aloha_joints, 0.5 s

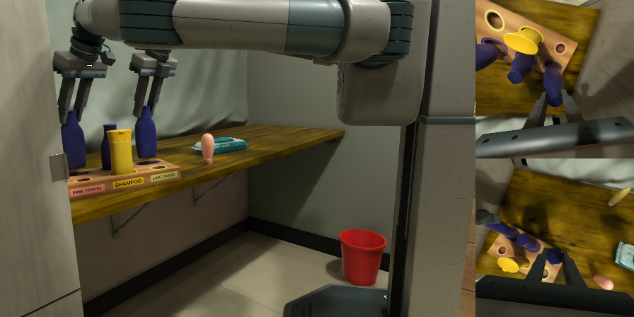R joints 100 5 -94 87 -103 92 104, 679 47 938, 37 -14 -92, -38 -93 -1, 36. L joints 92 32 -83 80 -105 77 36, 812 196 938, 42 -8 -90, 21 98 0, 35. Torso joints 598. Base. Camera 205 998 1025, 20 -96 -22, -98 -20 -1
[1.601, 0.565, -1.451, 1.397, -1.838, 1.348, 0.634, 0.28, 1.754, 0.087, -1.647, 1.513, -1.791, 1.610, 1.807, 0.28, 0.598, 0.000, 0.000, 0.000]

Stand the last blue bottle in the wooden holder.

[1.587, 0.570, -1.454, 1.401, -1.847, 1.335, 0.636, 0.20, 1.742, 0.079, -1.654, 1.503, -1.794, 1.606, 1.804, 0.21, 0.598, 0.000, 0.000, 0.000]
